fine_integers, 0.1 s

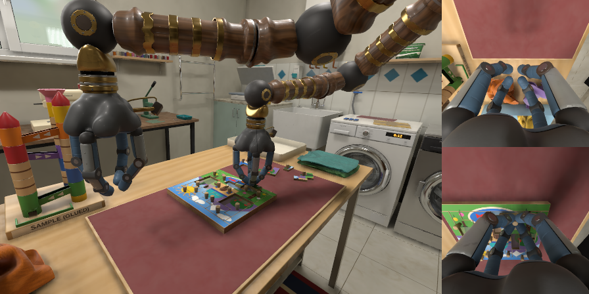R 526 -156 67, 0 0 -100, -53 85 0, 7, tips 0 -14 179, 13 0 179, 0 13 180, -14 0 178. L 657 246 180, 0 0 -100, -84 -54 0, 22, tips 0 20 179, 21 0 179, 0 -21 179, -21 0 179. Camera 261 460 388, 51 -80 -30, -84 -54 3
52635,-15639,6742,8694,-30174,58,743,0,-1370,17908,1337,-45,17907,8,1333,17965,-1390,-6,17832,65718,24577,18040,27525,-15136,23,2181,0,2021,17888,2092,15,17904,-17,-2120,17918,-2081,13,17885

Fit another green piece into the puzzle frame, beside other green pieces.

52636,-15686,6407,8709,-30169,44,0,0,-553,17488,220,-45,17292,95,104,17327,-462,-11,17328,65696,24583,18053,27522,-15132,28,2121,0,1990,17846,2149,15,17888,-17,-2143,17885,-2091,14,17883
